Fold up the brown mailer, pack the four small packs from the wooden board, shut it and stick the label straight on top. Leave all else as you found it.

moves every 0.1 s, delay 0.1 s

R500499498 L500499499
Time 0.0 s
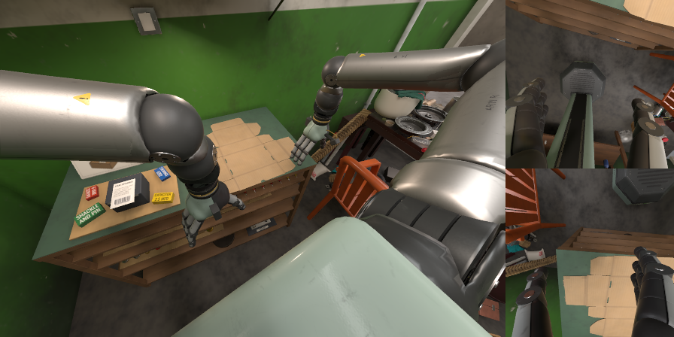C549 R554618377500600500415501447126t500425645i523574647m500574647r477574647e599523324 L472603296501600499585500553126t500576645i523426647m500426647r477426647e407506267 E468549

R500497498 L500497498
R500491499e498492501 L500492498e501493501
R500483499e498483502 L499485498e500485501
R500477498e498478501 L499478499e501479501
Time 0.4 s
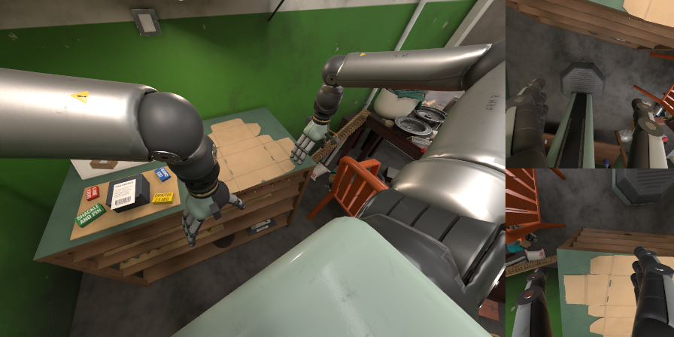C549 R554618377500600500415500447126t500425645i523574647m500574647r477574647e600524324 L472603296501600499585500553126t500576645i523426647m500426647r477426647e407507267 E468549

R500474498e499477500 L500474498e501478499
R500475498e498478501 L500475498e501479499
R500478499e498479501 L500479499e501481501
R499480499e498480502 L500481499e501481501
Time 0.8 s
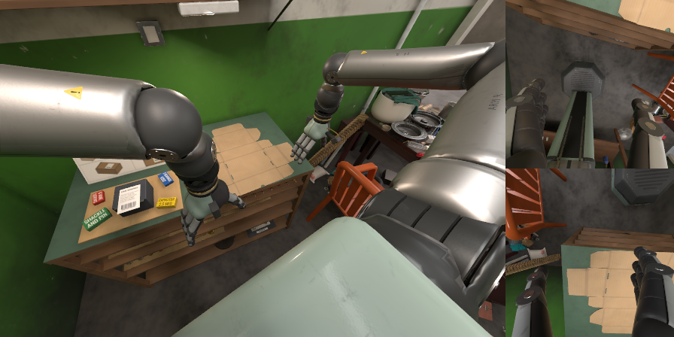C549 R554616377500600500415501447126t500425645i523574647m500574647r477574647e600524324 L472601296501600499585500553126t500576645i523426647m500426647r477426647e407506267 E468549

R499480499e498480502 L499481499e501481501
R500479498e499480501 L499479498e500481501
R500478498e499479501 L500479498e500480501
R500477498e498478501 L500478498e501479501
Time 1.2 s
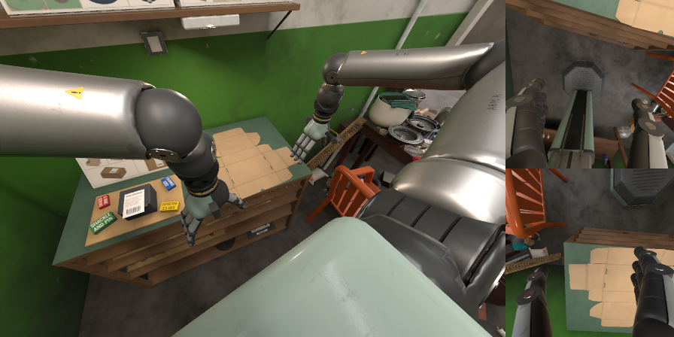C549 R554617377500600500415501447126t500425645i523574647m500574647r477574647e600524324 L472601296501600499585500553126t500576645i523426647m500426647r477426647e407506267 E468549

R500479498e498479501 L500479498e501480501
R499482498e498480502 L500483499e501482502
R499489498e498485503 L499490499e501488503
R500496499
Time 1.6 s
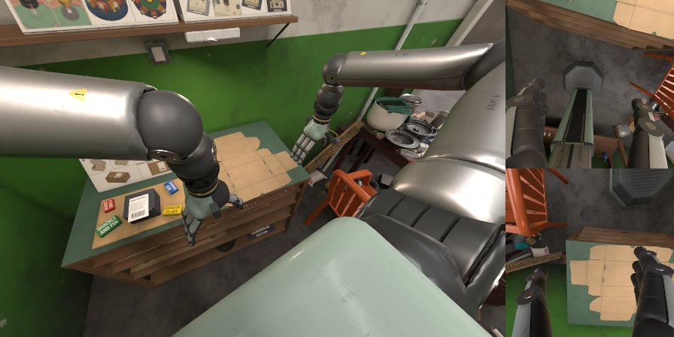C549 R554617377500600500415501447126t500425645i523574647m500574647r477574647e599524324 L472603296501600499585500553126t500576645i523426647m500426647r477426647e407506267 E468549

hold
hold
hold
hold
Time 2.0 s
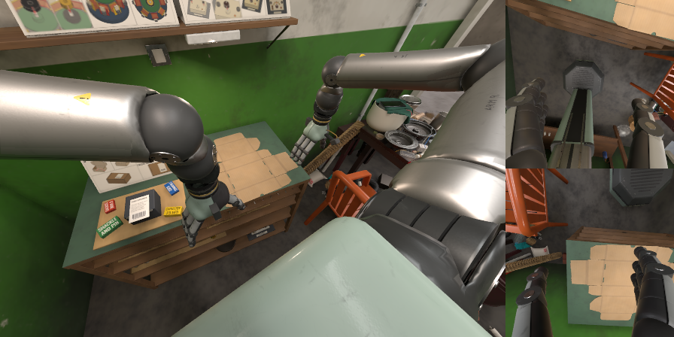C549 R554618377500600500415500447126t500425645i523574647m500574647r477574647e599523324 L472603296501600499585500553126t500576645i523426647m500426647r477426647e407506267 E468549

B500498499
L500499498 B502490496
B505479492
B507469487
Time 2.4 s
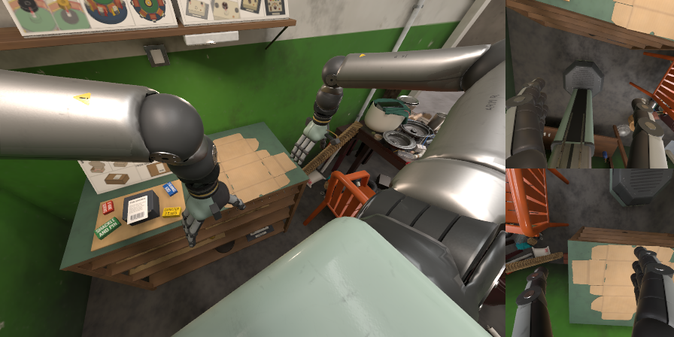C549 R555617378501600501415501447126t500425645i523574647m500574647r477574647e600524325 L473603296501600500585499553126t500576645i523426647m500426647r477426647e407506268 E468549

B508459483
B510452480
B511448479
B511445477
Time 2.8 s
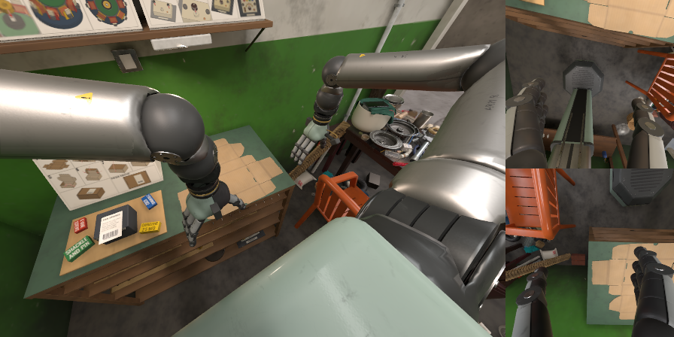C549 R554618378500600500415501447126t500425645i523574647m500574647r477574647e597523323 L472603296501600499585500553126t500576645i523426647m500426647r477426647e405506264 E468549

B510446478
B510451480
B509457482
B507464485
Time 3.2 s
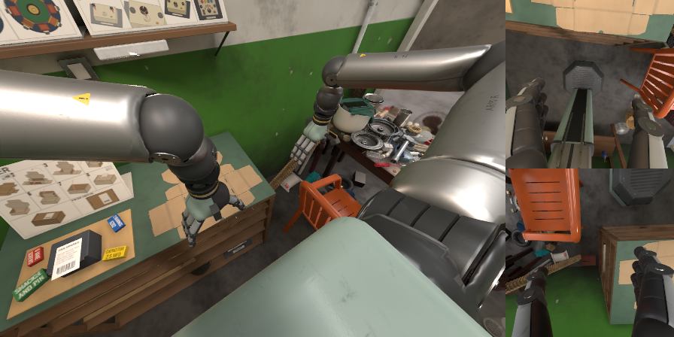C550 R554619377500600500415500447126t500425645i523574647m500574647r477574647e596523322 L472603295500600499585500553126t500576645i523426647m500426647r477426647e404506264 E468549

B505473489
B503485493
hold
hold
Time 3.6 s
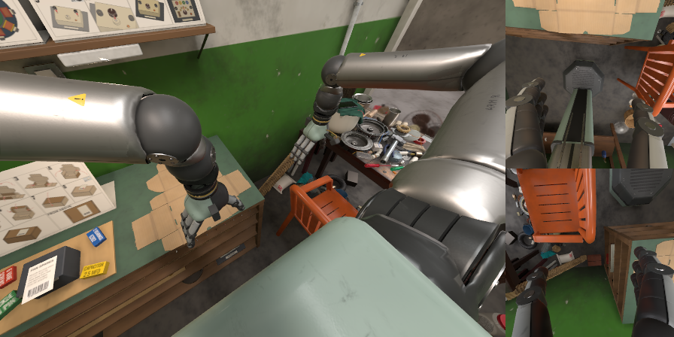C550 R553618377500600500415500447126t500425645i523574647m500574647r477574647e598523323 L471603295500600499585500553126t500576645i523426647m500426647r477426647e405506265 E468549

hold
hold
hold
hold
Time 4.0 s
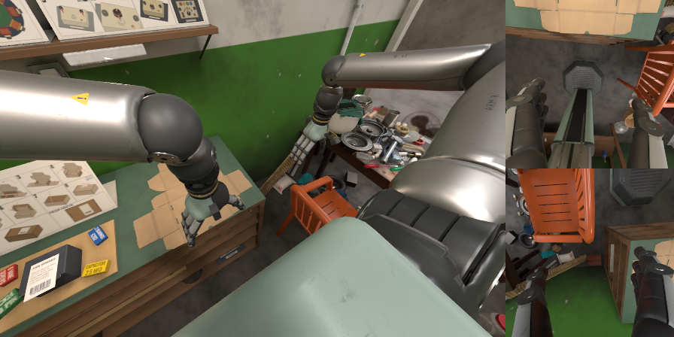C549 R554618378501600501415501447126t500425645i523574647m500574647r477574647e600523324 L472603296501600499585500553126t500576645i523426647m500426647r477426647e407506268 E468549

hold
hold
hold
E505501
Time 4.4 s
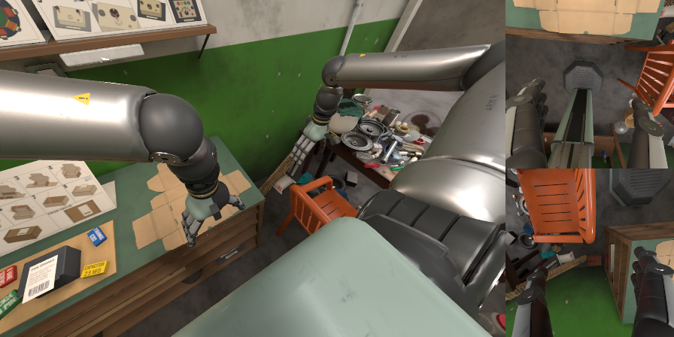C549 R554618377500600500415500447126t500425645i523574647m500574647r477574647e599523324 L472603296501600499585500553126t500576645i523426647m500426647r477426647e407506267 E468549

E526503
R501500499 E558507
E590511
E613515
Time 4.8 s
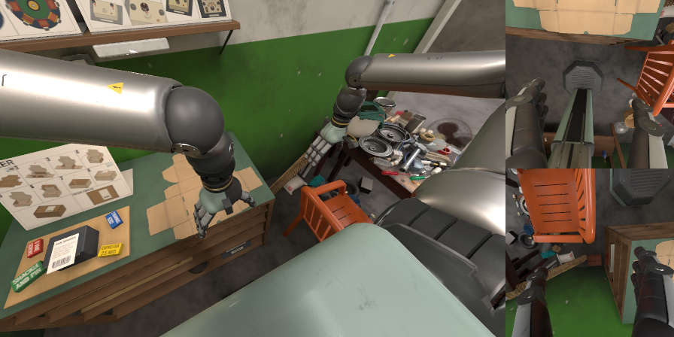C550 R575618368500600500408500460126t500425645i523574647m500574647r477574647e612523308 L482603299500600499592500540126t500576645i523426647m500426647r477426647e413505280 E477550

E620516
E609514
E581510
hold
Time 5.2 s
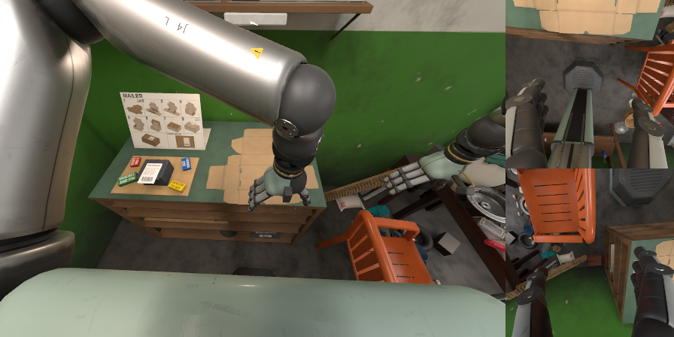C554 R631617314501600500400501509126t500425645i523574647m500574647r477574647e635522244 L516602298500600499600500492126t500576645i523426647m500426647r477426647e447504314 E505554

hold
hold
hold
hold
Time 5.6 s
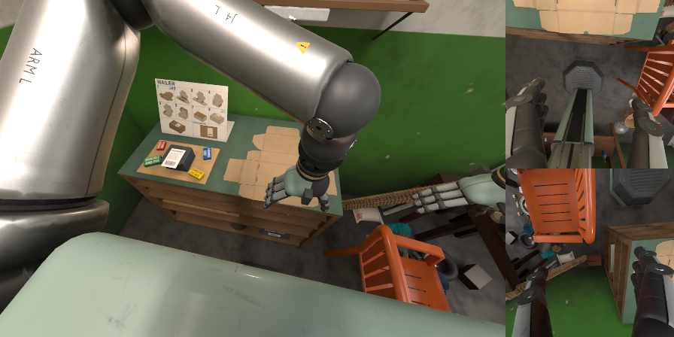C555 R639616299500600500402501520126t500425645i523574647m500574647r477574647e636522229 L523601295500600499598500481126t500576645i523426647m500426647r477426647e456504319 E511554

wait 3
R500499499501501500500
R501500499502503500500
R503502500503505501500e501503497
R504504501504507502500
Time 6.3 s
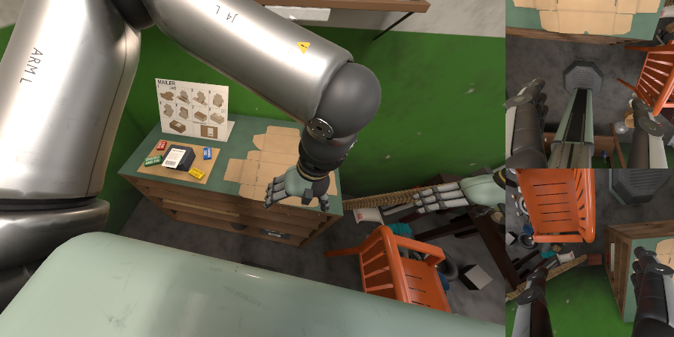C555 R640617299500600501402500522126t500425645i523574647m500574647r477574647e636523228 L523601295500600499598500481126t500576645i523426647m500426647r477426647e456504319 E511554

R505506501505509502500e502507492
R506508502507511503500e502508490
R506509504508513503500e503512487
R506512506509514504500e504518486
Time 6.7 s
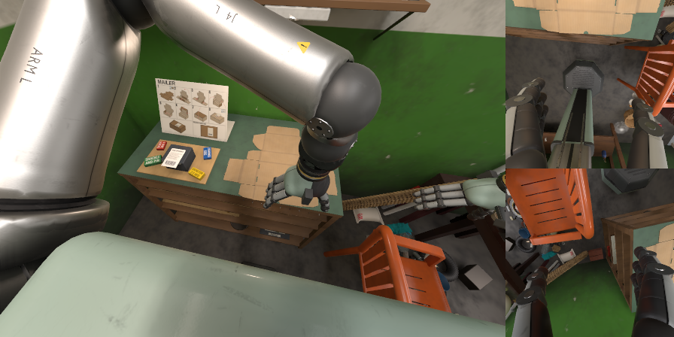C555 R642620300497600509406494534126t500425645i523574647m500574647r477574647e637526223 L523601295500600499598500481126t500576645i523426647m500426647r477426647e456504319 E511554

R505515508509516505500e504521486
R502516511510517507500e503523488
R499518514511517508500e503527488
R495519518511518509500e503531490
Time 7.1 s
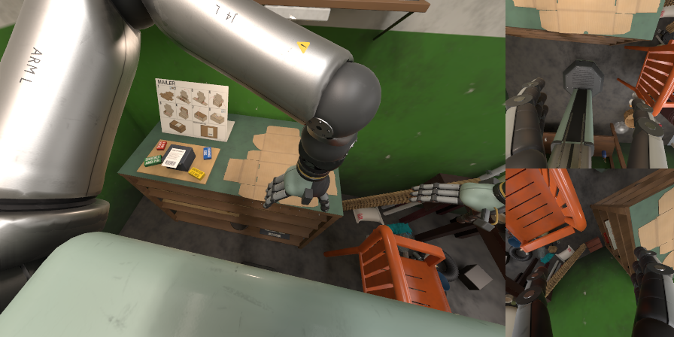C555 R645626305493597524418481554126t500425645i523574647m500574647r477574647e639534217 L523601295500600499598500481126t500576645i523426647m500426647r477426647e456504319 E511554

R491520523511518510500e502533495
R486521528511518511500
R481520534512517512500e500539503
R476518538511516513500e499535509
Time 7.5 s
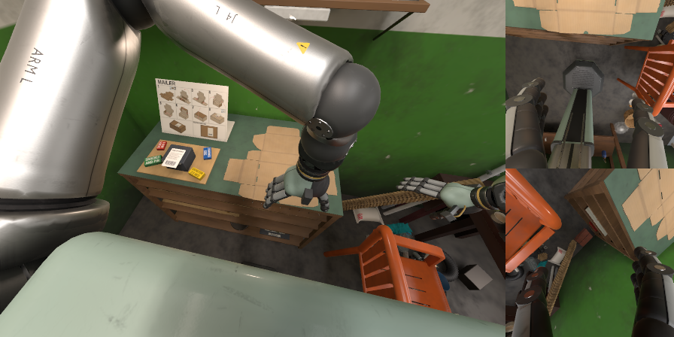C555 R641636316487590542440460569126t500425645i523574647m500574647r477574647e640549215 L523601295500600499598500481126t500576645i523426647m500426647r477426647e456504319 E511554

R472513542511515513500e498534514
R466510546511514514500e496535517
R462507547510512514500e495531523
R462502548508511514500e495524528
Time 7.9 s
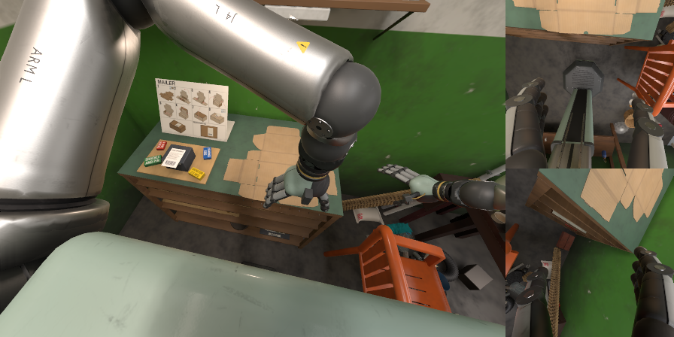C555 R629643335481579559467438572126t500425645i523574647m500574647r477574647e639564220 L523601295500600499598500481126t500576645i523426647m500426647r477426647e456504319 E511554

R466499544506513513500e495519528
R470496540505514512500e495513528
R472494538504513511500e494511529
R473491536504512511500e493509530
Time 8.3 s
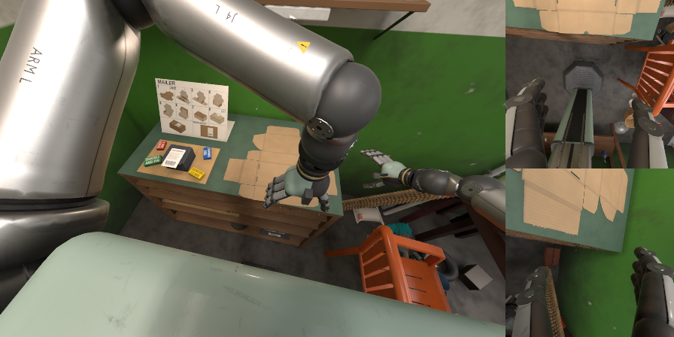C555 R614644355479568570495428569126t500425645i523574647m500574647r477574647e636572232 L523601295500600499598500481126t500576645i523426647m500426647r477426647e456504319 E511554

R474490533503511510500e494503528
R475488532503510509500e494500528
R477487529503508508500e493501527
R479487525503507507500e494498524
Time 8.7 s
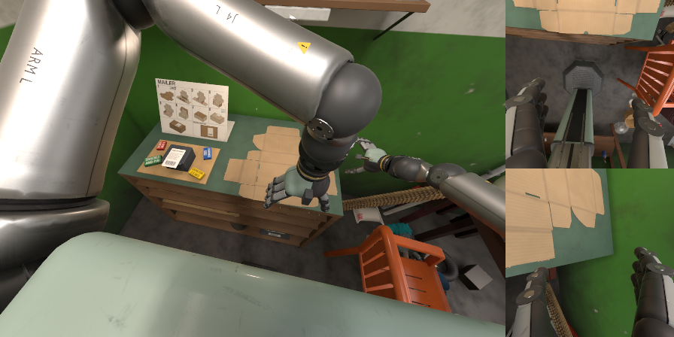C555 R604640371481562576517426564126t500425645i523574647m500574647r477574647e634574244 L523601295500600499598500481126t500576645i523426647m500426647r477426647e457504319 E511554

R482487522503506506500e494497522
R484488518503505505500e495496518
R487489514502505504500e495496516
R490490512502504503500e496496514
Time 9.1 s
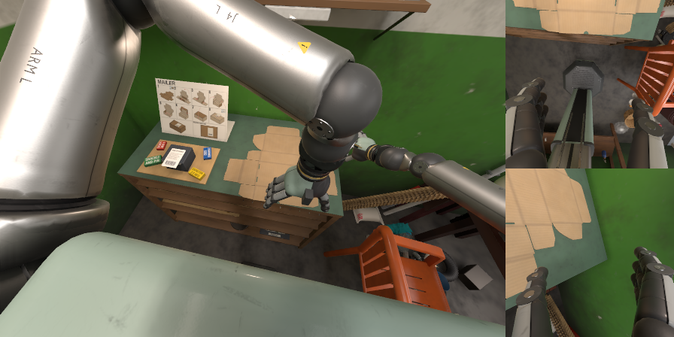C555 R596635381482557581531425559126t500425645i523574647m500574647r477574647e632573253 L524601295500600499598500481126t500576645i523426647m500426647r477426647e457504319 E511554

R492493508502502502500e497497510
R495495504501501501500
R497496502
hold
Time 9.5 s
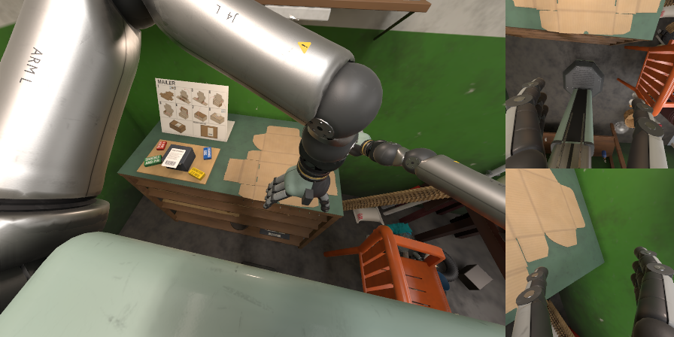C555 R593632385484554582536425556126t500425645i523574647m500574647r477574647e631571257 L524601295500600499598500481126t500576645i523426647m500426647r477426647e457504318 E511554

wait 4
R498498498
hold
hold
hold
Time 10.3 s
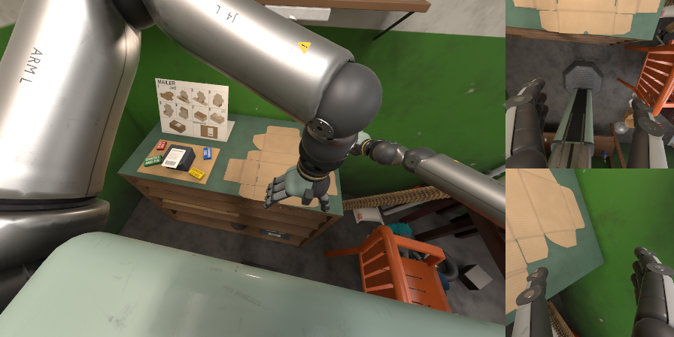C555 R592631385484554582536425556126t500425645i523574647m500574647r477574647e630571257 L524601295500600499598500481126t500576645i523426647m500426647r477426647e457504319 E511554

R499500500500501501500 L494505511501489498500t500498501i500501501m500501501r500501501
R499502501 L489511524502477495500t500493503i500504502m500504502r500504502
R498504502500501502500 L485516534502469493500t500497500i500503500m500503500r500503500
R498504502499501502500 L483518538501464492500t500496501i500502500m500502500r500502500
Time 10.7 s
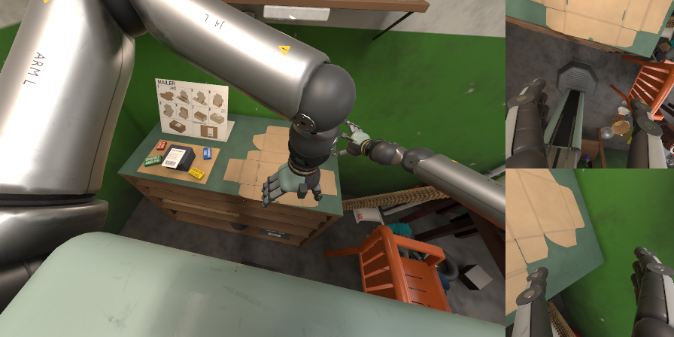C555 R592632386484554583537426556126t500425645i523574647m500574647r477574647e630572258 L521605303505600501600495504126t500573646i523428648m500428648r477428648e452507322 E511554

R499504502499502502500 L483519539500462492500t500487504i500506502m500506502r500506502
R500504502500502502500 L483519539500463491500t500501499i500500499m500500499r500500499
R500505501500501502500 L483519539500463491500t500500498i500502499m500502499r500502499e465521508
R500504501500501502500 L483519539499463490500
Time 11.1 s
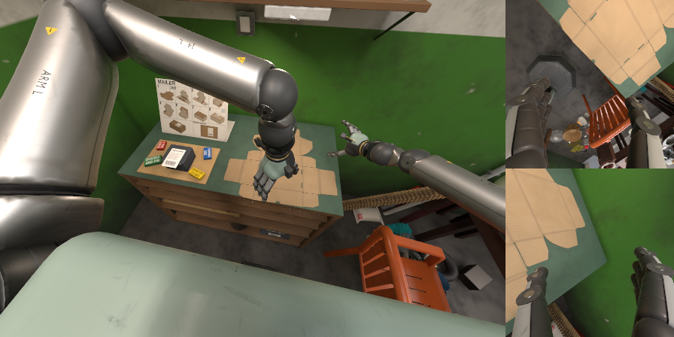C555 R593635387484554582541428555126t500425645i523574647m500574647r477574647e629573258 L514613320515599506580484558118t500567648i523432648m500432648r477432648e437517327 E511554

R499504502500502502500 L483519540497463489500t500500498i500503499m500503499r500503499
R499504502500502502500 L483519540496463489500t500498499i500504499m500504499r500504499
R499504502500501502500 L483519540495463488500t500497500i500504500m500504500r500504500
R500504502500501502500 L483519540495463487500t500497500i500505500m500505500r500505500
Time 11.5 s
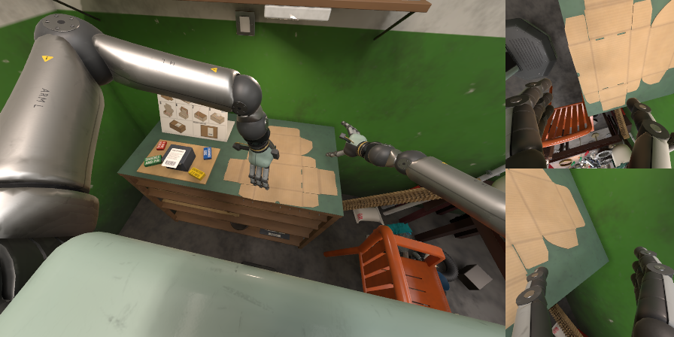C555 R593637388484554583545429555126t500425645i523574647m500574647r477574647e629575259 L508622339525596513533479592114t500567645i523436647m500436647r477436647e421528329 E511554

R500504502499502502500 L483519540494464487500t500497500i500505500m500505500r500505500e471526496
R500504502499502502500 L483519540492465486500t500496500i500505500m500505500r500505500e472524494
R499505502500501502500 L483519540491466486500i500505500m500505500r500505500e474527493
R499505502500501502500 L483520540490465485500t500496499i500505500m500505500r500505500e478528493
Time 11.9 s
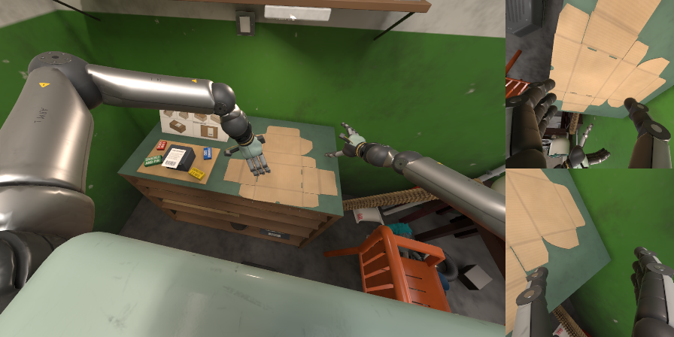C555 R593639390484554583548431554126t500425645i523574647m500574647r477574647e627576260 L501631357535592518476490596104t500563645i523441647m500441647r477441647e408540327 E511554

R500504502500502502500 L484519539490466485500i500505500m500505500r500505500
R500503502500502502500 L484519540489466484500t500496500i500505500m500505500r500505500
R500505501499501502500 L484519540488467484500t500496500
R500504502500501502500 L484518540488468483500t500496500i500504500m500504500r500504500
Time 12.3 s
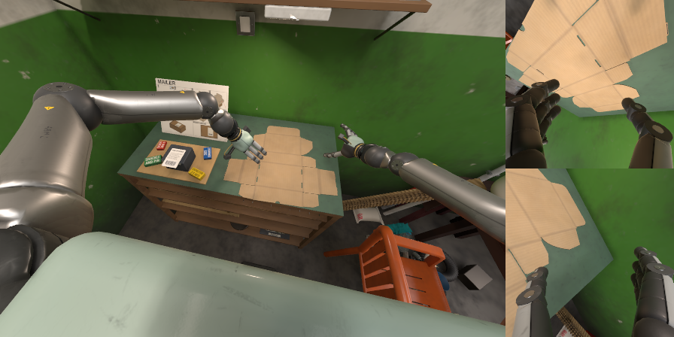C555 R594642391485554583552433554126t500425645i523574647m500574647r477574647e626578261 L494640375545586524431516570094t500559645i523447647m500447647r477447647e399552324 E511554

R500505502500502502500 L484519539486469482500t500495500i500504500m500504500r500504500
R500506502500502502500 L485521538486470483500t500495500i500504500m500504500r500504500
R500511501500501502500 L488523531489476486500t500495500
R500519500 L492526521492483490500t500495500
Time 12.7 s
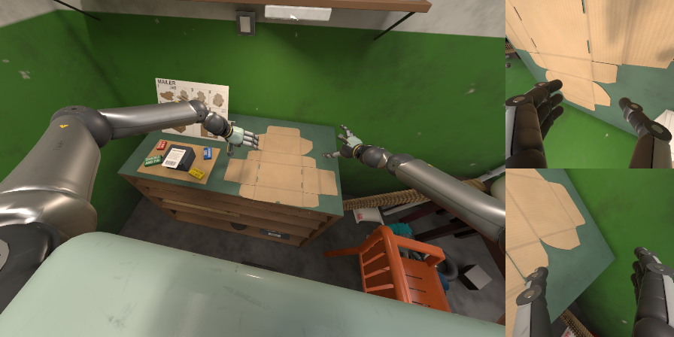C555 R594645392485554583555435552126t500425645i523574647m500574647r477574647e625579262 L488649393553579529416547527085t500554645i523451647m500451647r477451647e398563322 E511554

R500523500e491509508 L496526510496491494500t500496500
R500522499 L499523503t500494500i500504500m500504500r500504500
R500513498 L500514499t500499500i500501500m500501500r500501500
Lt500499500i500499500m500499500r500499500
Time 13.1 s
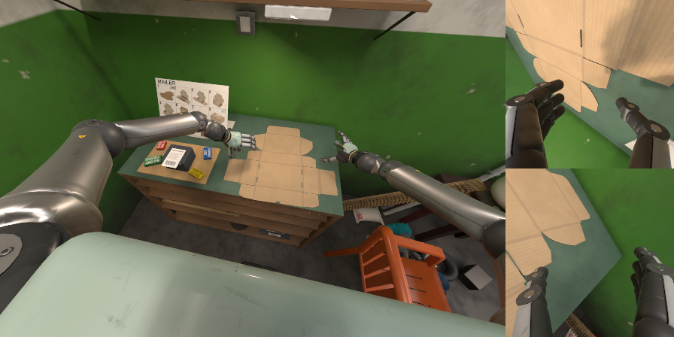C555 R594655392484554583555436553126t500425645i523574647m500574647r477574647e622583264 L486660397556577531417554514078t500549645i523454647m500454647r477454647e401572321 E511554

hold
Li500499500m500499500r500499500
hold
R499499500
hold
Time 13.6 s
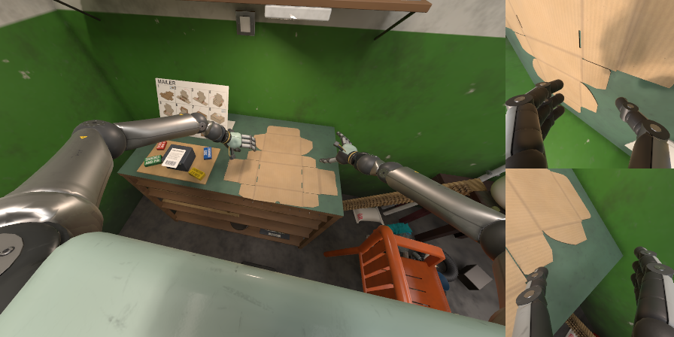C555 R594655392484554583555436553126t500425645i523574647m500574647r477574647e622584264 L486660398556577531417554515079t500549645i523453647m500453647r477453647e401572321 E511554

L500498498
hold
hold
hold
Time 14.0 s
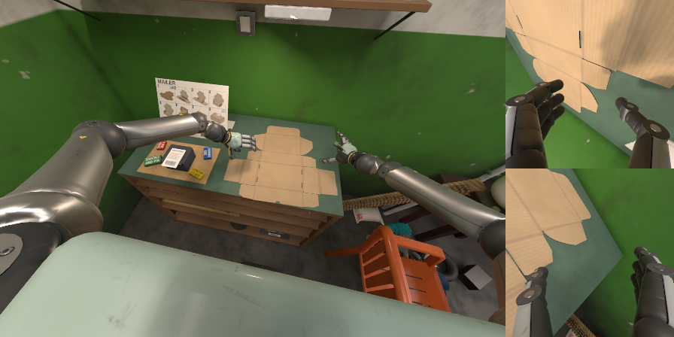C555 R594655392484554583555436553126t500425645i523574647m500574647r477574647e622584264 L486660397556577531417554515079t500549645i523453647m500453647r477453647e401572321 E511554

R503507498 L502507498e508502503
R506514497 L505515497
R506518497 L506518496
R505518497 L505518496
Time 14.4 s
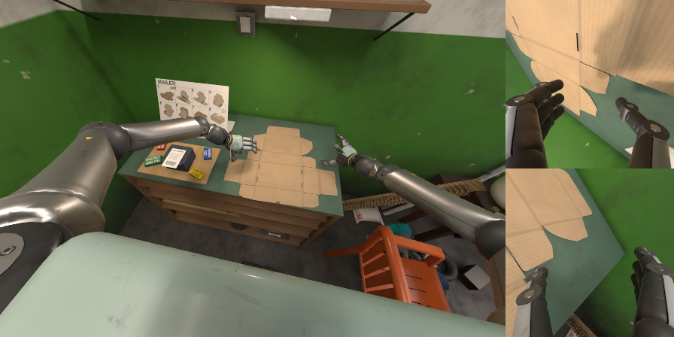C555 R596659392484554583555436553126t500425645i523574647m500574647r477574647e621585265 L488665397556577531417554515079t500549645i523453647m500453647r477453647e403574321 E511554

R503514497 L502513498
R500507498 L501508498
R499503499 L500503499
hold
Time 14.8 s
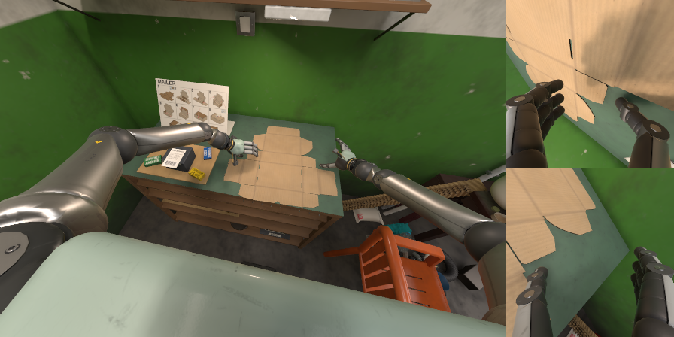C555 R597665391484554583555436553126t500425645i523574647m500574647r477574647e619589265 L489670396556577531417554515079t500549645i523453647m500453647r477453647e405577321 E511554

hold
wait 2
R499500495 L499500494
R498500489 L498501489t500501500
R497500481 L497501484
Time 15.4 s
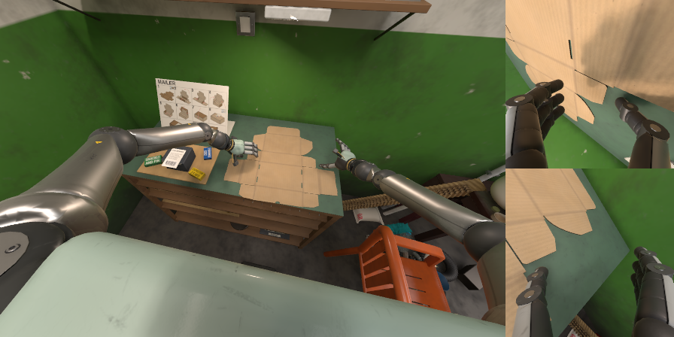C555 R597665391484554583556436553126t500425645i523574647m500574647r477574647e619589265 L489670396556577531417554515078t500549645i523453647m500453647r477453647e405577321 E511554

R496500475500500500500t500498499 L497501479
R495500469t500497499e513495481 L496502475
R494499464 L496501473t500502500
R494499461 L496501472e487498494
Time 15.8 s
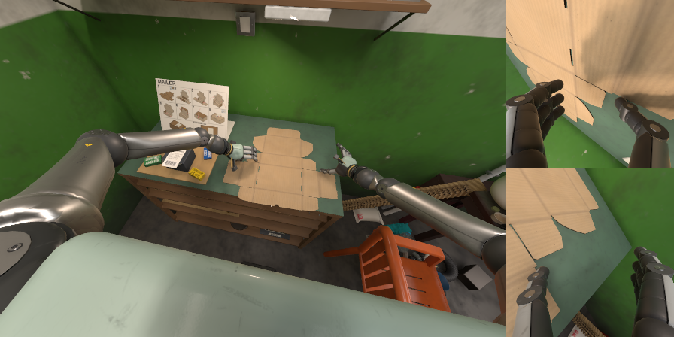C555 R595665381484554583556436553126t500426646i523574647m500574647r477574647e624587257 L488670388556577532417554515078t500548645i523453647m500453647r477453647e399578318 E511554

R494500462t500497499 L496501473t500503500
R495500464 L497501474
R495499467t500497498 L497501475t500503500
R495500473 L497501480t500503500
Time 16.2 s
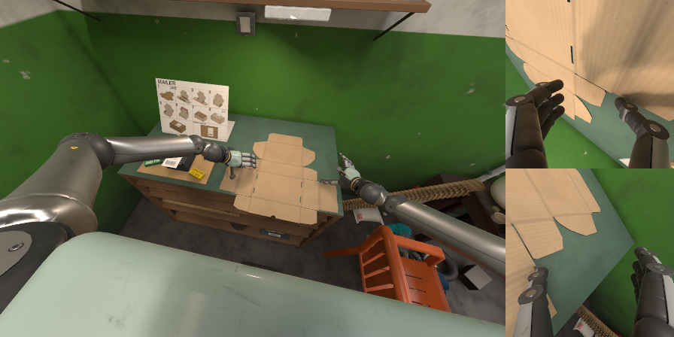C555 R593665365484554583556436553126t500424645i523574647m500574647r477574647e630585246 L486670377555577532417554515078t500548645i523453647m500453647r477453647e392577315 E511554

R496499479 L497501484t500503500
R497497484500500500500 L498500488
R499494489 L499496491t500503500
R500487497 L501488497t500503500
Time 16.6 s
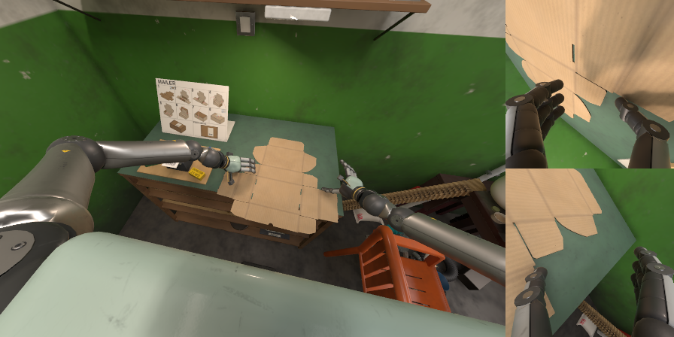C555 R592665356484554583556436553126t500423644i523574647m500574647r477574647e632583240 L485670371556577532417554515079t500549645i523453647m500453647r477453647e389577312 E511554

R501481504499499502500t500501500 L504481501t500501500
R499483505496496507500t500502501 L512482489503501498500t500499500
R497491502493493511500e503488507 L520488473505502496500
R496498499490491515500 L525494458507503494500
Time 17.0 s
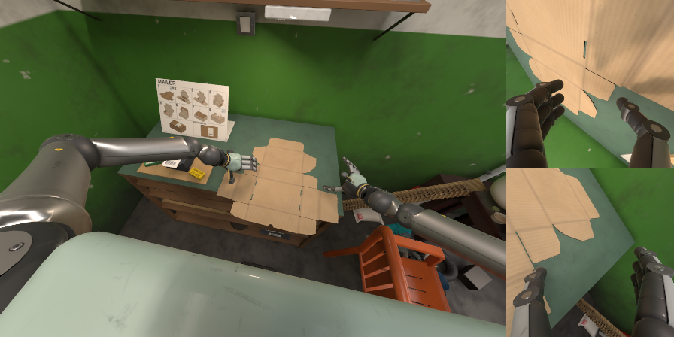C555 R591659356480556581558440556126t500423644i523574647m500574647r477574647e634579238 L488664368557576532418554516081t500551645i523453647m500453647r477453647e387575312 E511554

R495502497488490518500 L528497450509503493500t500499500e496515490
R494504496487489519500 L529500447509503493500
R494505496487489519500 L530500447509504493500
R493505496487489520500 L530500446509504493500
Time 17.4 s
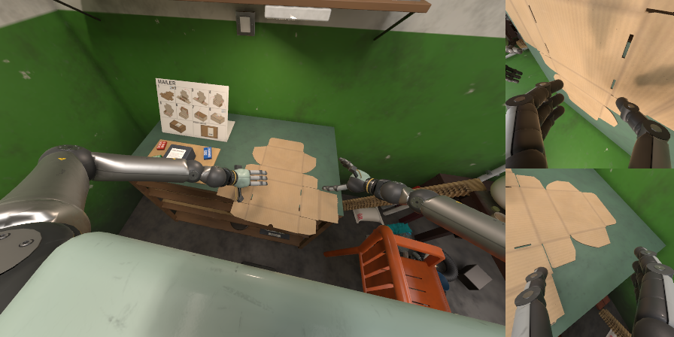C555 R589660355454560566560467572126t500424645i523574647m500574647r477574647e634576243 L501662349565566538424559527080t500550645i523453647m500453647r477453647e385581307 E511554

R493505496487489520500 L530499446509503493500
R493505496487489519500 L530500445509503493500e516534488
R493505496488489519500 L529500448509503493500e520535487
R493505496489490517500 L526500453508503493500e520534485
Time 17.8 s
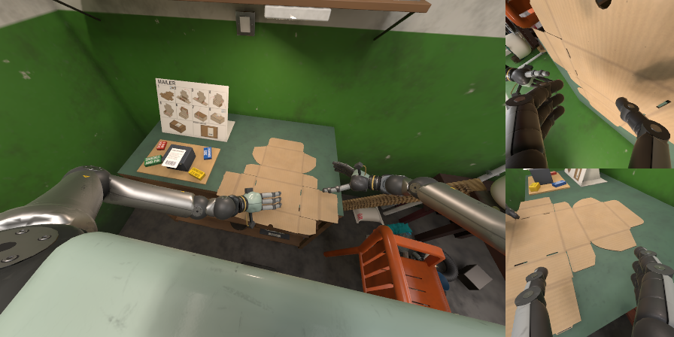C555 R586662353428553545553500585126t500424645i523574647m500574647r477574647e629580254 L514662325573554543431562538080t500550645i523453647m500453647r477453647e389595302 E511554

R494504497491492513500 L520499464507502494500
R496501498495496508500 L511499479
L503500492
hold
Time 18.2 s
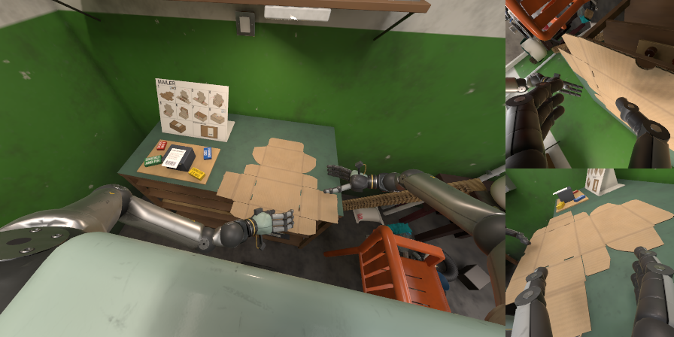C555 R583664352414541530541521589126t500424645i523574647m500574647r477574647e620584268 L523662310577545545437563546080t500550645i523453647m500453647r477453647e397607296 E511554

hold
R498499500500499499500 L499510499
R497499501 L499520499
R497499501500499500500 L498523498
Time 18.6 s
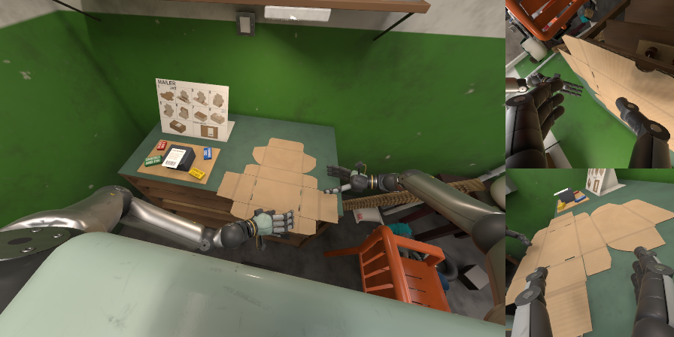C555 R583664352414542529541521589126t500424645i523574647m500574647r477574647e619584268 L523664310577544545437563546080t500550645i523453647m500453647r477453647e397608296 E511554

L498521499
L499519500
R497499500 L500518500e508505500
R489499502 L500513501e506503502
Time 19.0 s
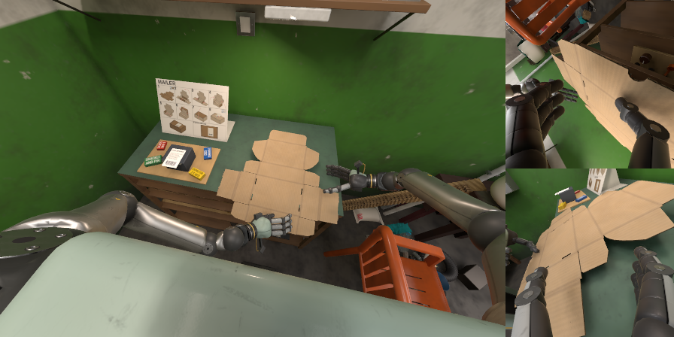C555 R583664353414542528540521589126t500424645i523574647m500574647r477574647e619584269 L523674310578544545437563546079t500549645i523453647m500453647r477453647e400611293 E511554

R479499504 L499507501e504502501
R468498507 L499502501
R460498509
R459500510502500500500
